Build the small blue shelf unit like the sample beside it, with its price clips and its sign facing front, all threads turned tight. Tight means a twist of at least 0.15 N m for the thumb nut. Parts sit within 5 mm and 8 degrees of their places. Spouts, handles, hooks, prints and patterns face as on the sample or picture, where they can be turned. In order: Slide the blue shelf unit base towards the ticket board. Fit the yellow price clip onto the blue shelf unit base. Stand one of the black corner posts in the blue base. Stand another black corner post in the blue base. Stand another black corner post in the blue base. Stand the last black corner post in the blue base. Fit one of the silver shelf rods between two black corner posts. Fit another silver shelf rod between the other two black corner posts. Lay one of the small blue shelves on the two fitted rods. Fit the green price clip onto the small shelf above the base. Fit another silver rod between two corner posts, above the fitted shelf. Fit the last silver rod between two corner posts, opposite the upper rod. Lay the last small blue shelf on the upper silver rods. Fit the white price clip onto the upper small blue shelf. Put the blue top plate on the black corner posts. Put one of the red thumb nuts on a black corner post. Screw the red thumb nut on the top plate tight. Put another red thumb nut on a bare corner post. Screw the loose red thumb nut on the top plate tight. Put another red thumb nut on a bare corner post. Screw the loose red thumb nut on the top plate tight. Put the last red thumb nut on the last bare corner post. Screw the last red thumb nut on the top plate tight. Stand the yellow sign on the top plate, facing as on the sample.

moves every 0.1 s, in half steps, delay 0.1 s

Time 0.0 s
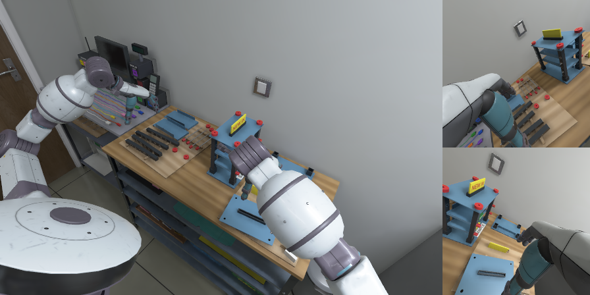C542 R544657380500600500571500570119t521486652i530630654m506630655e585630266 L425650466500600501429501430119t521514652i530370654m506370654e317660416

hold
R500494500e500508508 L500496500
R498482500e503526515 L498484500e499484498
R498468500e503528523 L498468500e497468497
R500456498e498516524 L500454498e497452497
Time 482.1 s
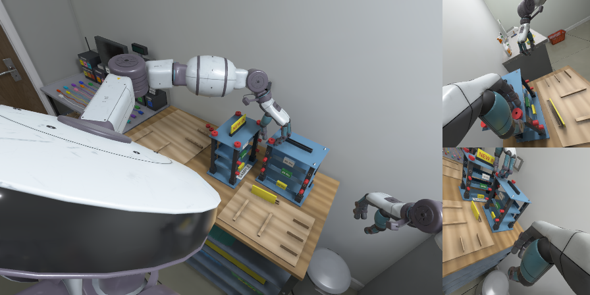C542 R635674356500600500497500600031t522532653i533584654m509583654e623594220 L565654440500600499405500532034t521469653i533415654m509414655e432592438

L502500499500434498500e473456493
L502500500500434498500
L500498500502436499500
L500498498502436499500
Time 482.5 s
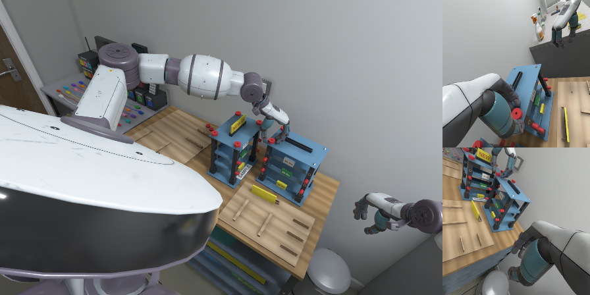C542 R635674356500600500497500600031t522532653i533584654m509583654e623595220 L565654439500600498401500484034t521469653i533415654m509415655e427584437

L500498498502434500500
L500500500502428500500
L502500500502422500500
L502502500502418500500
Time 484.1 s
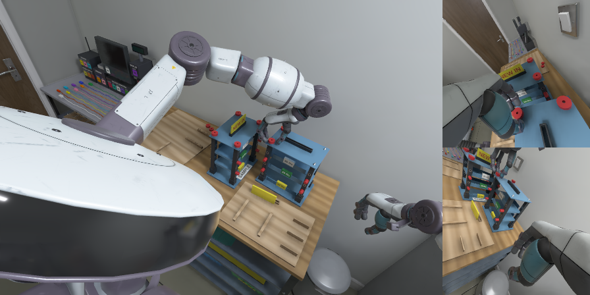C542 R635674356500600500497500600031t522532653i533584654m509583654e623595220 L566654439502600501595498468034t521469653i533415654m509415655e483569421

hold
hold
hold
L502500499
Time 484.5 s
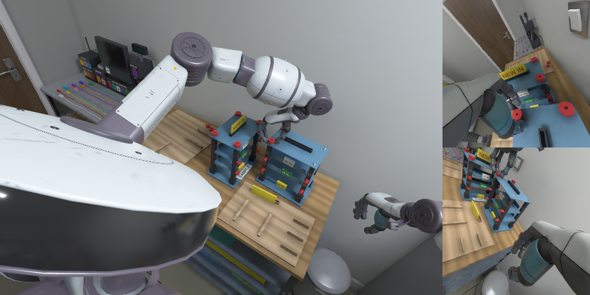C542 R635674356500600500497500600031t522532653i533584654m509583654e623595220 L566654440501600500596499471034t521469653i533415654m509415655e485569420

hold
hold
hold
Li500499500m500501500
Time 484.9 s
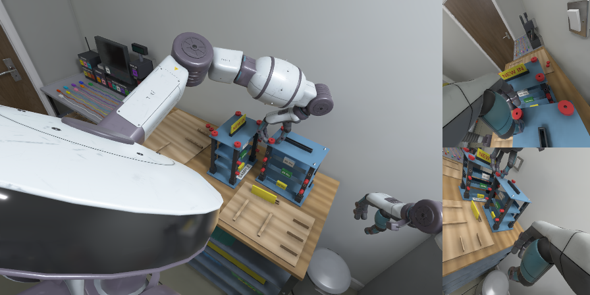C542 R635674356500600500497500600031t522532653i533584654m509583654e623595220 L566654439501600500596499471034t521469653i533415654m509415655e485569420

L500502500t500497500i500503500m500504500
L500506500t500495500i500504500m500505500
L500508500m500505500
L500506500t500496500i500504500m500505500
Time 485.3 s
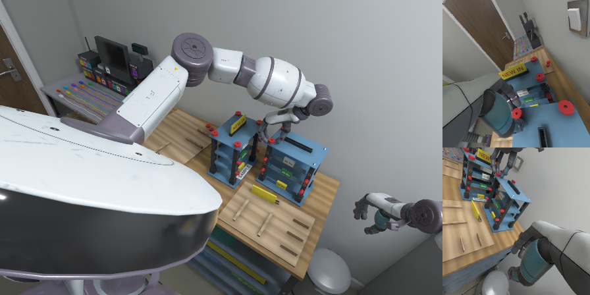C542 R635674356500600500497500600031t522532653i533584654m509583654e623595220 L566655439501600500596499471027t522466653i533418654m509418655e485569420

Lt500497500i500504500m500505500
Lt500501500i500504500m500502500
Li500504500m500500499
L502502500500504500500i500504500
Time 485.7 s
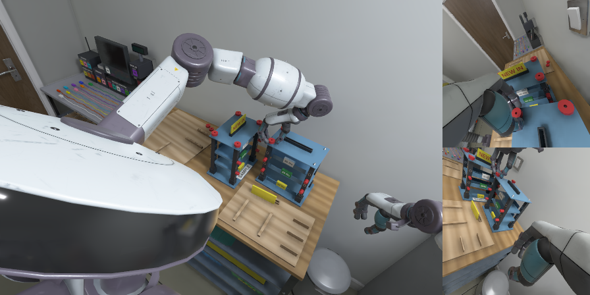C542 R635674356500600500497500600031t522532653i533584654m509583654e623595220 L566656439501600500596499471023t522465653i533422654m509422655e485570420

L502502500500522500500i500505500e492488500
L500500500500544500500t500495499i500501499m500503499
L499498498500570500500t501490498i499503499m500506499e459470509
L499498498500592500500t501485497i499505498m500508498
